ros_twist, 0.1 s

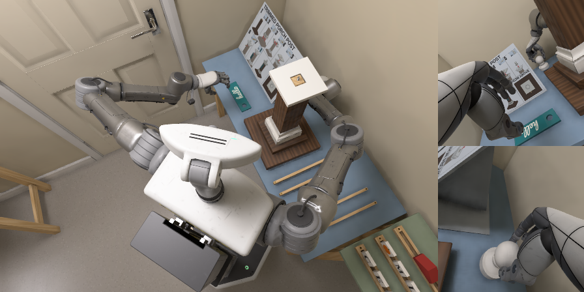R 821 -78 721, 0 0 -100, 91 42 0, 28, tips 13 18 134, 17 78 135, 7 48 67, -11 47 60. L 542 301 859, 31 -21 -93, -76 53 -37, 54, tips 13 -16 134, 25 -86 135, 6 -86 135, -11 -86 131. Base. Camera -39 -141 1997, 27 25 -93, 51 -86 -8

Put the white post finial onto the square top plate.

right_twist: {linear: {x: -0.005, y: 0.000, z: 0.133}, angular: {x: -0.01, y: 0.01, z: 0.04}}
right_gripper: {position: 0.013}
right_thumb: {thumb_x: 0.000, thumb_y: 0.009, thumb_z: -0.001}
right_index: {index_x: 0.000, index_y: 0.000, index_z: 0.000}
right_middle: {middle_x: 0.000, middle_y: 0.000, middle_z: 0.000}
right_ring: {ring_x: 0.000, ring_y: 0.000, ring_z: 0.000}
left_twist: {linear: {x: 0.000, y: 0.000, z: 0.000}, angular: {x: 0.00, y: 0.00, z: 0.00}}
left_gripper: {position: 0.054}
left_thumb: {thumb_x: 0.000, thumb_y: 0.000, thumb_z: 0.000}
left_index: {index_x: 0.000, index_y: 0.000, index_z: 0.000}
left_middle: {middle_x: 0.000, middle_y: 0.000, middle_z: 0.000}
left_ring: {ring_x: 0.000, ring_y: 0.000, ring_z: 0.000}
cmd_vel: {linear: {x: 0.000, y: 0.000}, angular: {z: 0.00}}
